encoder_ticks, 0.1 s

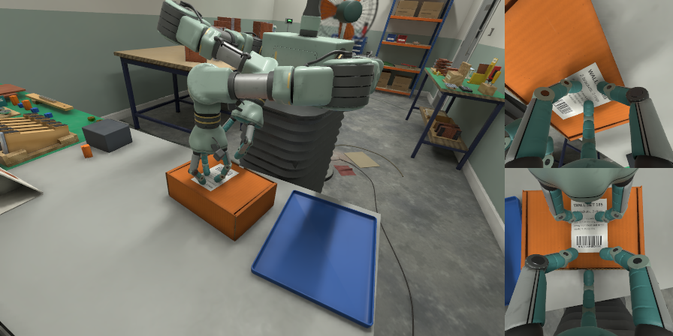R joints 106 5 -107 127 -146 102 35, 422 24 132, 53 2 -85, -44 -85 -29, 39, tips 0 -27 147, 24 14 146, -24 14 147. L joints 96 14 -101 85 -113 97 42, 524 25 100, 0 0 -100, 100 2 0, 29, tips 0 23 146, 19 -9 146, -20 -12 146. Torso joints 257. Base. Camera 888 412 476, -69 -47 -55, -60 79 8
3256,2106,831,3498,387,3212,2451,39,0,-27,147,24,14,146,-24,14,147,3144,2203,902,3018,761,3157,2527,29,0,23,146,19,-9,146,-20,-12,146,257,0,0,2048

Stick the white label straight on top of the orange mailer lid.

3258,2129,832,3511,392,3206,2443,39,0,-27,147,24,14,146,-24,13,146,3136,2203,900,3015,761,3152,2524,35,0,28,148,22,-11,147,-21,-11,146,257,0,0,2048
